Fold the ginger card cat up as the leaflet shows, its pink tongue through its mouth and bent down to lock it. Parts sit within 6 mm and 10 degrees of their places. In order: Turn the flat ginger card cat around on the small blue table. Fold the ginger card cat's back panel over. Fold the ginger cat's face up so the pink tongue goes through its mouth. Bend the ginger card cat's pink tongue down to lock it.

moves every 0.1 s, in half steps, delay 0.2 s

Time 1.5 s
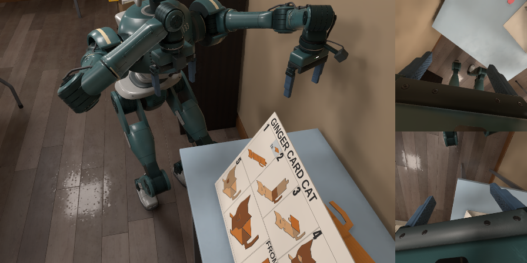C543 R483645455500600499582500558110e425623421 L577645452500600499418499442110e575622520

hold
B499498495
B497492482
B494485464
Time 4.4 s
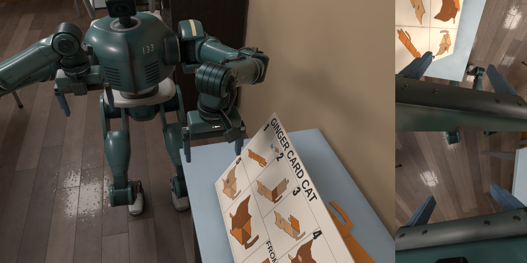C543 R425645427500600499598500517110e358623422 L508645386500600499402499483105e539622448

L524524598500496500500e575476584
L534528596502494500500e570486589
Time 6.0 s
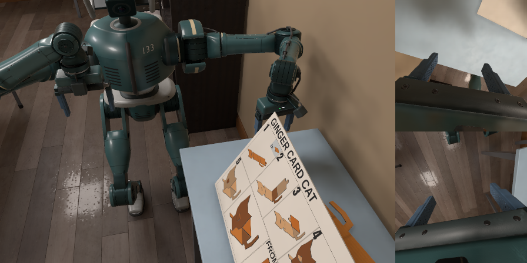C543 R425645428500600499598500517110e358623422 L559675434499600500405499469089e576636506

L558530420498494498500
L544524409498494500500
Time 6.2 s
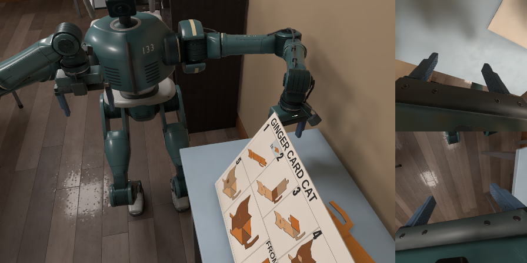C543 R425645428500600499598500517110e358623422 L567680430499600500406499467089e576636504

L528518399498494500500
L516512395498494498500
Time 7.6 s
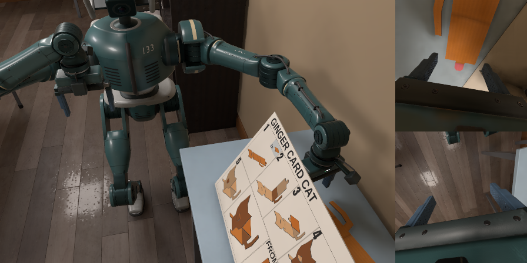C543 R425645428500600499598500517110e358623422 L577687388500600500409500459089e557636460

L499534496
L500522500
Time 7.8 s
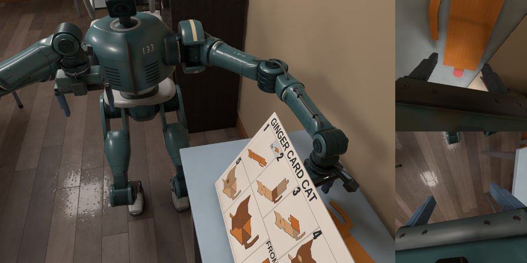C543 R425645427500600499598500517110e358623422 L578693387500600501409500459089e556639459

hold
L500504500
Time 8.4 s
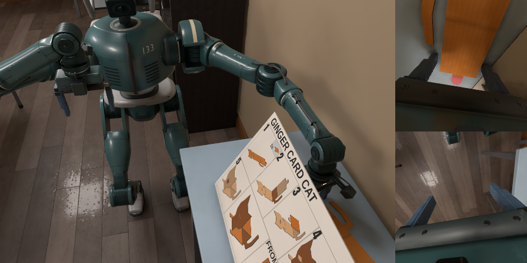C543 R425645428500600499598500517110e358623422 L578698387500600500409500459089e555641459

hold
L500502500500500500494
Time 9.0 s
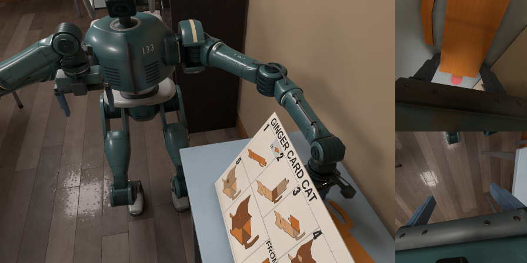C543 R425645428500600499598500517110e358623422 L578698387500600499409499459079e556641459

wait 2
L506488503500502498500
L509470504498504498500e506478509
L513446505494506497500
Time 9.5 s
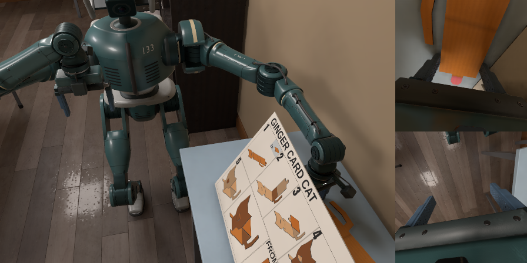C543 R425645428500600499598500517110e358623422 L578698387500600499409499459078e556641459

L517428507492508498500
L519414510490510498500
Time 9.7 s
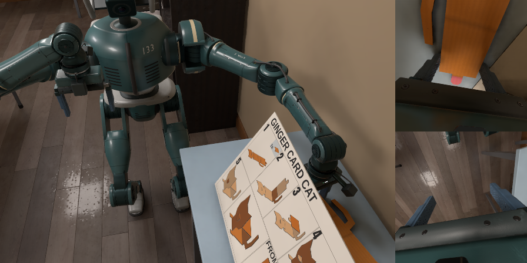C543 R425645427500600499598500517110e358623422 L579696387501600499408500460078e556639460

L519404510491512496500
L515400507491512496500
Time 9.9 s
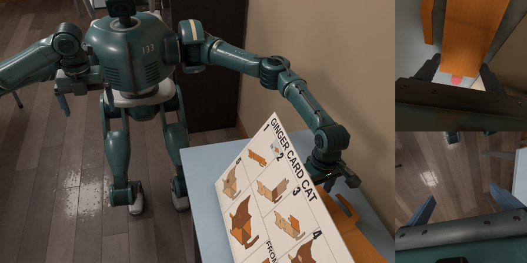C543 R425645428500600499598500517110e358623422 L580688388501600496407500463078e558636462

L511400508491514496500
L505400507490514498500e501456516
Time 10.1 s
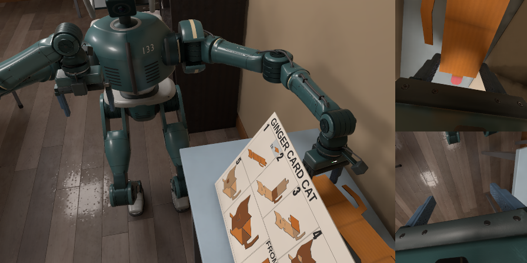C543 R425645428500600499598500517110e358623422 L582678389502600492406500467078e560632465

L501400506490516498500e496454511
L495414505492514498500
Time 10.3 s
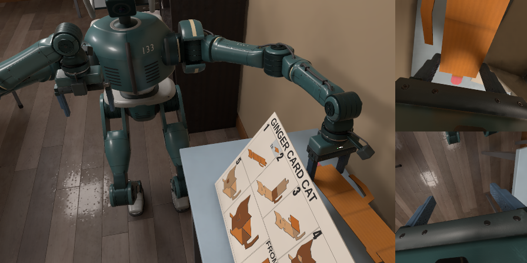C543 R425645428500600499598500517110e358623422 L583668390503599489404500472078e561628467

L491434504494512499500
L495464503
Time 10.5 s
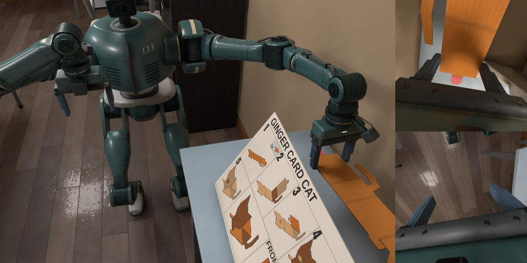C543 R425645428500600499598500517110e358623422 L584657391503599485403499477078e560623468

hold
L500500498
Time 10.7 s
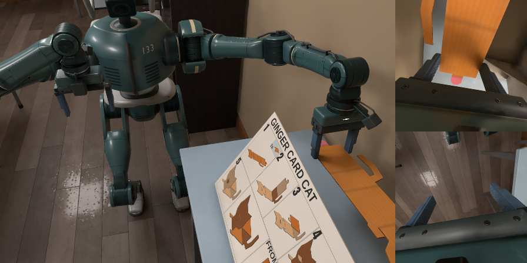C543 R425645428500600499598500517110e358623422 L583650391503598483402500482078e560620469

hold
hold
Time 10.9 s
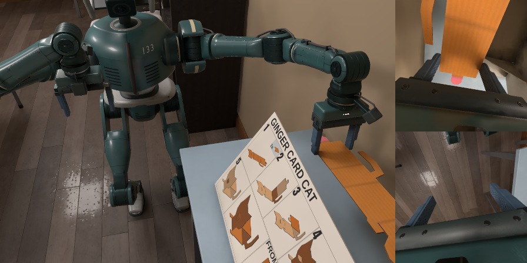C543 R425645428500600499598500517110e358623422 L583648392503598482402500482078e560620469

R506496503505506497460 L493472503498506500500
R511490508507512495460e495486505 L485444505496512499500
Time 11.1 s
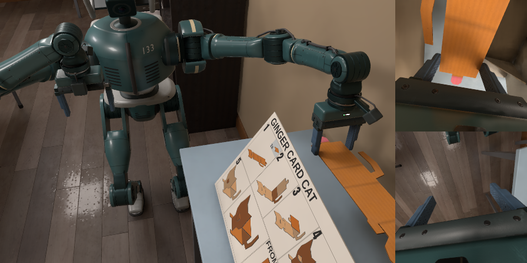C543 R425645428500600499598500517110e358623422 L583648391503598482402499482078e559620468

R516486513512518492460e494472511 L468416508494520499500
R522482514514524489460e493470513 L453408509496524499500
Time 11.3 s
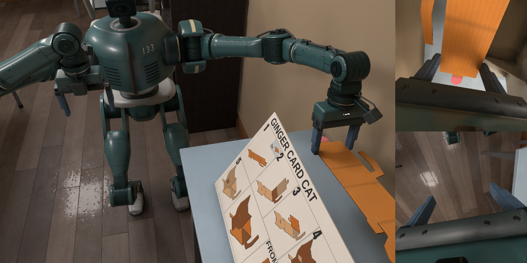C543 R426645428500600500599500516109e358623422 L582646391502598482401499484078e559619468

R528482514517526487460e493470513 L437410510496528499500
R530482514517526487460e493468515 L426420514498532500500
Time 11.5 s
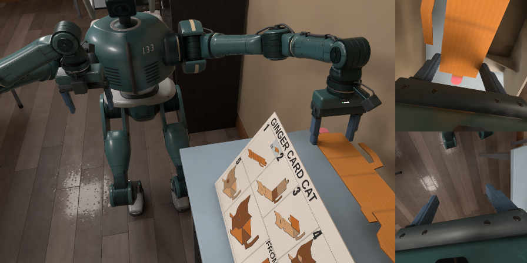C543 R427643429503600504599497510090e358620423 L579638392502598480400500490078e558615469

R532482514516526489460e495472513 L414436522500534500500
R532482514516526489460e501484506 L403450526502536500500
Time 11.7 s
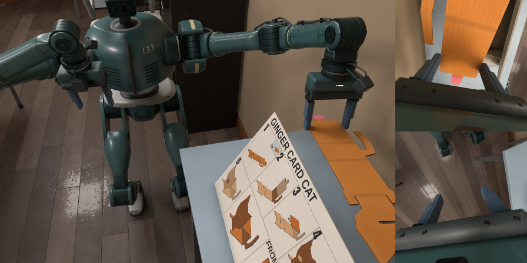C543 R430642430508599509600492500072e357617424 L573628393500598478400500500078e556611469

R534484513516526489460e504494501 L398470531504536499500e502476521
R537488511517526487462e505500497 L397486537506538499500e504472531
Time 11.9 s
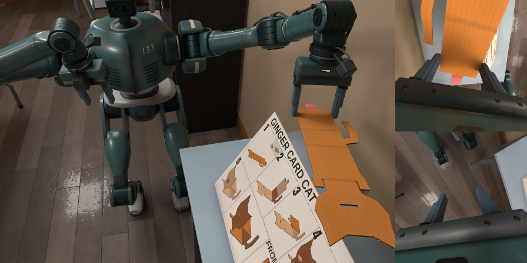C543 R433640432513598514599488490054e356614426 L564621396498598478401500513078e555608470

R539492510517526487500e505502497 L400506546508538500500e507476536
R541494510518524489500 L403522550508538500500e512490531
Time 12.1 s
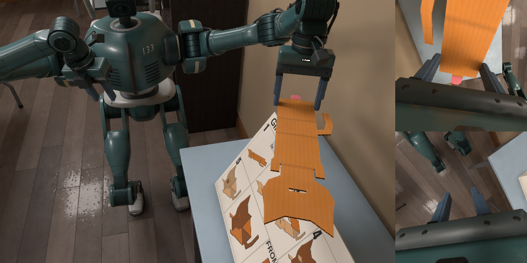C543 R437638433519596519597485479036e357613426 L553617399496598480403501526078e555606472

R541496508516524489500 L408538554509538498500e518506524
R544498506516526489500e508516489 L418548557509538498500e521516518
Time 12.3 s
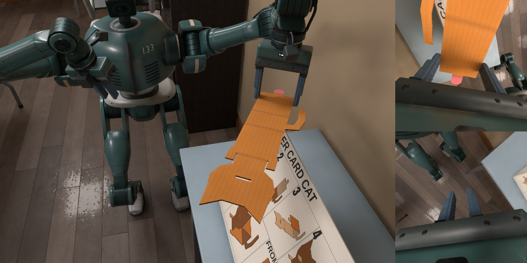C543 R441637434525594522593482469018e358613426 L543617404494598483408501540078e556603476

R544502506517526487500 L427558561509538498500e523522519
R546506505517526487500 L437570563509538498500e525526519
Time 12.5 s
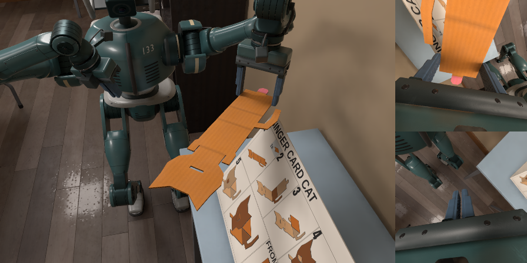C543 R445637435531592526590481460005e359614425 L533621409494599487415501552078e558603478

R546512503516526489500 L449578564507538495500
R547516501516526489500 L461586564507536495500
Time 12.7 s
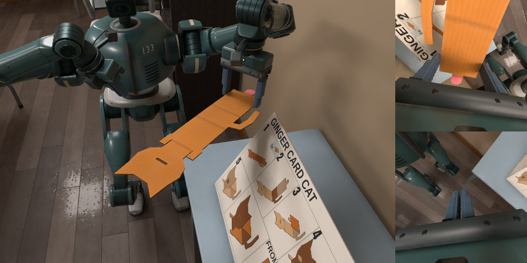C543 R450637436537588528584480450005e360616424 L525626416494599490423501563078e560606480

R549522499516526489500 L478594561507536497500
R549526497516526489500 L493598558505534497500
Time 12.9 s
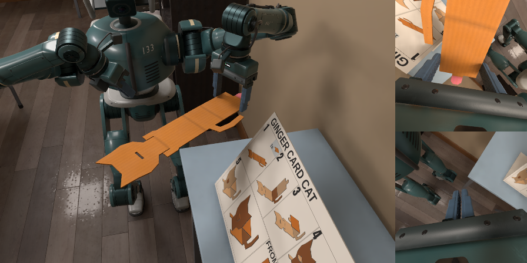C543 R455638437544585529578480441005e360617423 L519634422495600493432501573078e563608482

R552534494517526487500 L507600550505532497500e530546536
R553540492517526487500 L518600544503528496500e527546540
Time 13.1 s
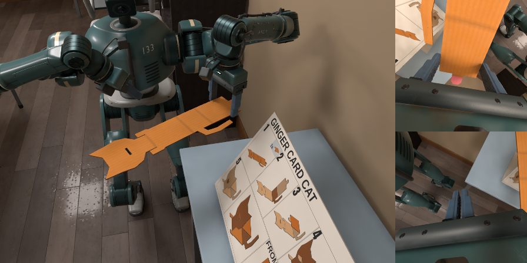C543 R460640437550581530572481433005e361619422 L517644429496600496442501582078e566613485

R553546490516526489500 L532600535503526496500e528552544
R553552488516526489500 L544598527502524498500e524552545
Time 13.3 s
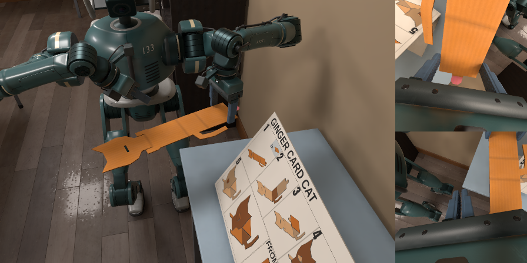C543 R465643436556577530564482425005e362621421 L517654434497600498452501588078e569618488

R554560486514526489500 L554596516502522498500
R554568484514526489500 L562592508500518498500
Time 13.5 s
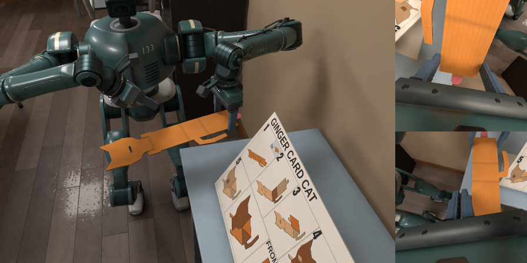C543 R471648435562573529556484419005e364624420 L520665438498600499461501592078e572623493

R556576482516526489500 L565586498500514498500
R555584478516526489500 L567578492500512498500
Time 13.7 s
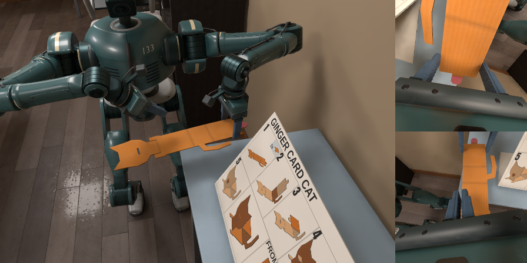C543 R476654434568569527548487413005e365627419 L526675440499600500469500595078e574629498

R552588473514526489500 L561566489500510498500
R550590475514526489500 L551552487498508500500
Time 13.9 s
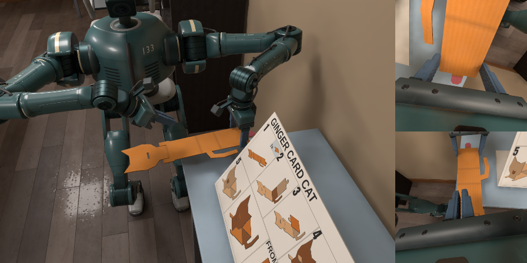C543 R482662432573564525539491408005e368631417 L533685440499600500474500597078e575633502

R541578479512520492500 L539538489
R528560483507514493500e523520494 L528526491500502500500
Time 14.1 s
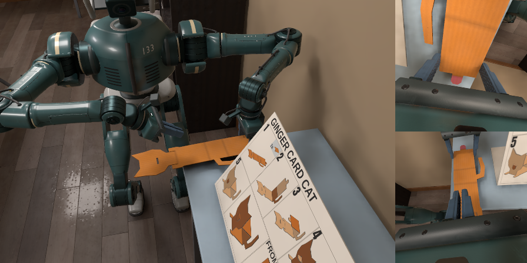C543 R488671430577560521530495405005e371636416 L539692439500600500478499598078e576636504

R514532490503508496500e513506496 L515512495
hold
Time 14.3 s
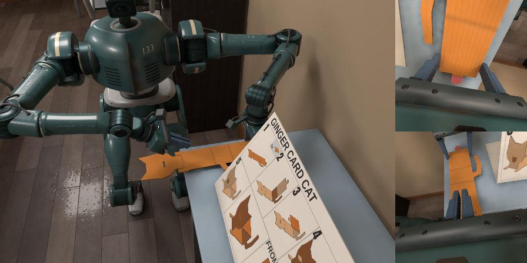C543 R493680428581556518523499403005e374641415 L544696437500600500480500598078e576637506

R500500498 L500500500
hold
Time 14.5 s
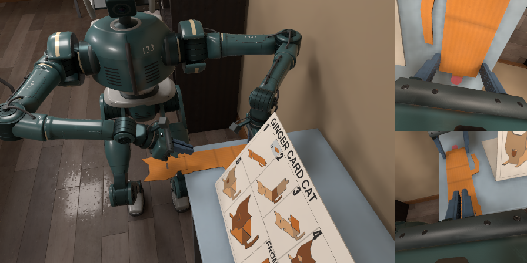C543 R495684427582554517520500402005e375642415 L546698437499600500481500598078e576637505

hold
R500504502 L500502500
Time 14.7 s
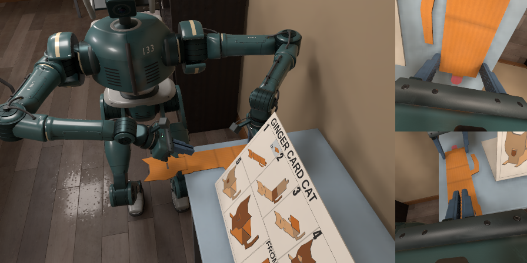C543 R495684427582554516520500402005e375642415 L546698437500600500481500598078e576638506

R501506506 L500504500500500500517
R502510509
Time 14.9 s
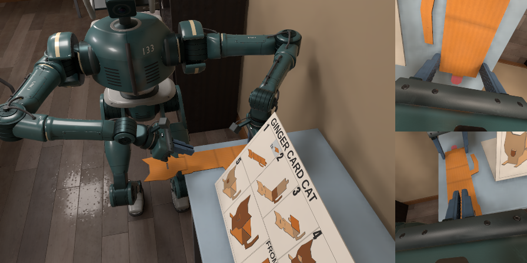C543 R495684427582554516519500402005e375642415 L546698437500600500481500598078e576638505

R502510509 L502498500
R501508506 L506480501500498500500
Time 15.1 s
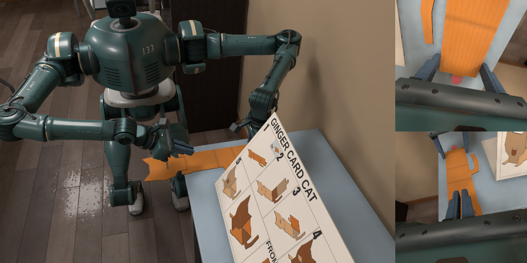C543 R495684427582554516519500402005e376642415 L546698437500600500481500598079e576638505

R499506504 L514458503500492500500
R500502502 L524444503500480500500
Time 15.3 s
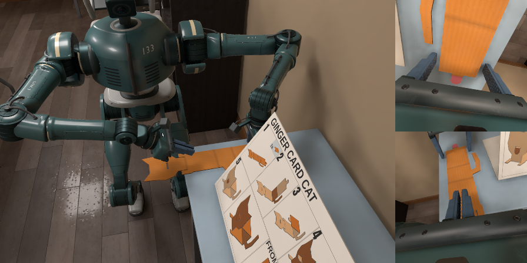C543 R495685428582555516520500402005e376642415 L546698437500600500481500598096e576638506

L530448504500464500500
L520468504500442500500
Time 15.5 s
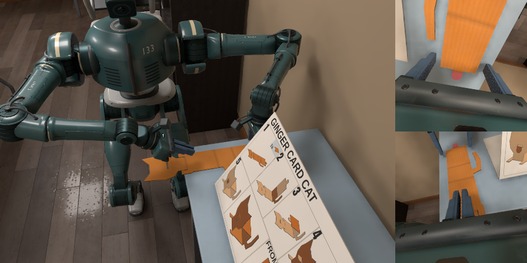C543 R495686429582554516520500402005e376642415 L547694437500600500478500598095e576637507

R500500500 L508488502500422498500
L500500500500404498500
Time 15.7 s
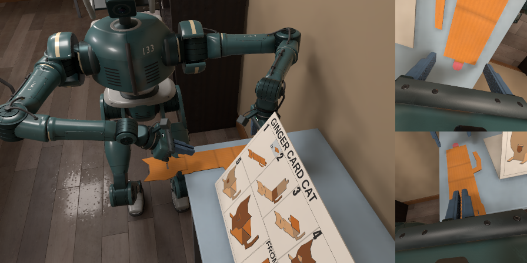C543 R495686429582554516520500402005e376642415 L550688437500600500467500594095e576637508

L500500500500394500500e498492500
L500500500500388500500
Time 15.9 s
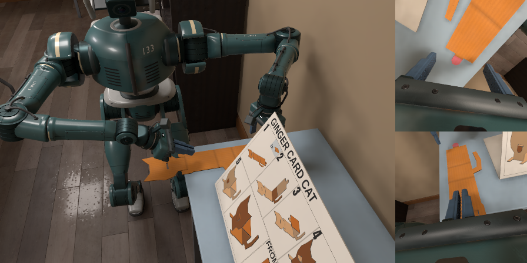C543 R495686429582554516520500402005e376642415 L551687438500600500442500582095e576637509

L500500498500388500500
L500502500500388500500
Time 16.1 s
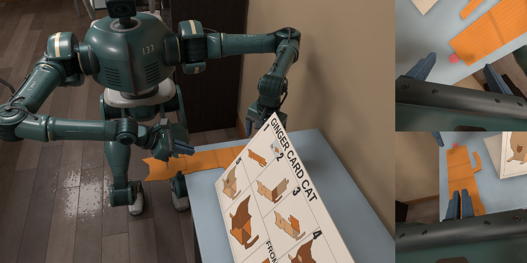C543 R495686429582554516520500402005e376642415 L551687438500600500416500554095e576637509

L500500500500388498500
L500500502500386498500
